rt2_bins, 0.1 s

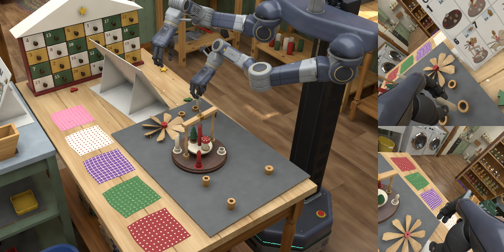R 561 -283 331, 0 0 -100, 95 32 0, 47, tips 15 15 124, 24 78 125, 6 78 125, -10 40 66, -21 40 59. L 390 -287 107, 0 0 -100, -100 -6 0, 8, tips 15 -37 124, 24 -60 125, 7 -61 125, -10 -40 64, -21 -39 58. Base. Camera 1349 1079 1166, -44 -67 -60, -83 55 0

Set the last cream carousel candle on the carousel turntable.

0 128 128 128 128 128 128 130 128 128 128 128 128 128 128 128 128 128 128 128 128 128 128 124 146 133 128 128 133 255 128 128 128 128 128 128 128 128 128 128 128 127 128 127 127 128 128 128
